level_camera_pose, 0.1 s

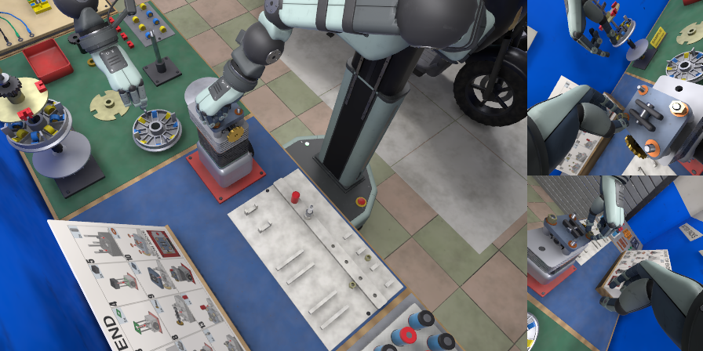R -226 586 489, 1 100 0, 60 0 -80, 11, tips 13 23 104, 13 56 106, 5 37 63, -8 34 56. L -76 620 469, 0 100 0, 91 0 42, 3, tips 13 -28 104, 13 -49 105, 5 -37 57, -8 -34 50. Base. Camera 880, 3 88 48, 100 -4 0
R443646372501600500560500420011t500500500i500500500m500500500r500500500 L481655367500600500591500542003t500500500i500500500m500500500r500500500 B500500500

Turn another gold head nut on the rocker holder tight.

Ri500501500 L481655367500600500599500517000t501491497i502508497m500500498r500500498
